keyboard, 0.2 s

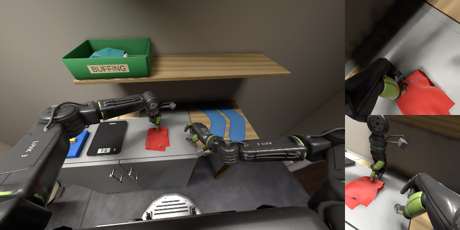R 74 501 314, -45 85 28, -17 -39 90, 17, tips 15 25 124, 15 69 125, 6 43 74, -10 40 66, -21 39 60. L -87 559 392, -3 89 -46, -3 -46 -89, 0, tips 15 -40 122, 17 -55 123, 7 -45 63, -11 -43 56, -22 -42 51. Base. Camera 1381, 0 75 67, 100 0 0

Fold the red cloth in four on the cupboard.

R> d31 r5 w7 i1 L> d7 r1 w5 e4
